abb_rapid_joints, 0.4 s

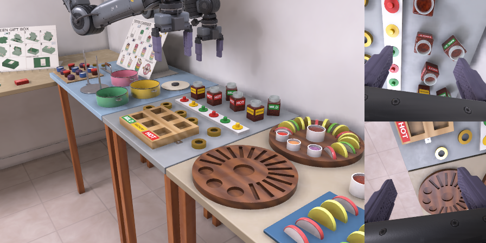R joints 26 -9 -28 87 11 -115 20, 509 -13 317, 0 0 -100, 0 100 0, 94. L joints -32 -4 11 132 12 -100 -23, 237 312 207, 0 0 -100, 0 100 0, 94. Torso joints 786. Base. Camera 1430 -524 573, -79 46 -42, 51 86 -3
T_ROB_R: MoveAbsJ [25.9,-9.5,-28.3,87.5,10.5,-115.0,19.9], vmax, fine, tool0;
T_ROB_R: g_MoveTo 94.0;
T_ROB_L: MoveAbsJ [-32.0,-4.2,10.7,131.8,12.2,-99.9,-23.3], vmax, fine, tool0;
T_ROB_L: g_MoveTo 94.0;
Set_torso [786.0];
Set_base [0.0,0.0,0.0];

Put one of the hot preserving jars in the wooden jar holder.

T_ROB_R: MoveAbsJ [26.0,-9.4,-28.3,87.5,10.5,-115.0,19.9], vmax, fine, tool0;
T_ROB_L: MoveAbsJ [-31.9,-4.3,10.6,131.8,12.2,-99.9,-23.3], vmax, fine, tool0;
Set_base [-42.0,38.3,-9.8];
